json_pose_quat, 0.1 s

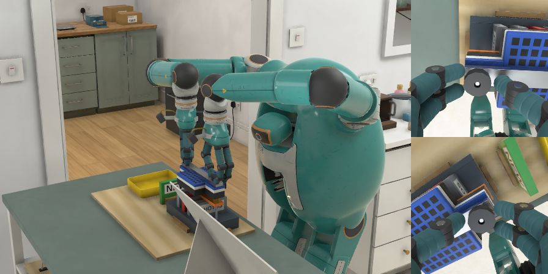R 413 -35 175, -1 0 -100, -49 -87 0, 29, tips 0 -23 145, 12 22 146, -12 22 146. L 414 118 175, -1 0 -100, -1 -100 1, 29, tips 0 24 146, 12 -22 147, -12 -23 147. Base. Camera 1219 1401 797, -49 -81 -32, -86 52 0
{"right": {"position": [0.413, -0.035, 0.175], "rotation": [0.000, -0.967, 0.254, 0.003], "gripper": 0.029, "thumb": [0.000, -0.023, 0.145], "index": [0.012, 0.022, 0.146], "middle": [-0.012, 0.022, 0.146]}, "left": {"position": [0.414, 0.118, 0.175], "rotation": [0.003, 1.000, -0.006, -0.006], "gripper": 0.029, "thumb": [0.000, 0.024, 0.146], "index": [0.012, -0.022, 0.147], "middle": [-0.012, -0.023, 0.147]}, "base": [0.000, 0.000, 0.000]}

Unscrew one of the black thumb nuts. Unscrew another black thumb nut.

{"right": {"position": [0.414, -0.036, 0.175], "rotation": [0.001, -0.899, 0.438, 0.003], "gripper": 0.042, "thumb": [0.000, -0.030, 0.145], "index": [0.012, 0.029, 0.146], "middle": [-0.012, 0.029, 0.146]}, "left": {"position": [0.413, 0.117, 0.175], "rotation": [0.001, 0.980, -0.201, -0.007], "gripper": 0.042, "thumb": [0.000, 0.030, 0.146], "index": [0.012, -0.029, 0.147], "middle": [-0.012, -0.029, 0.147]}}
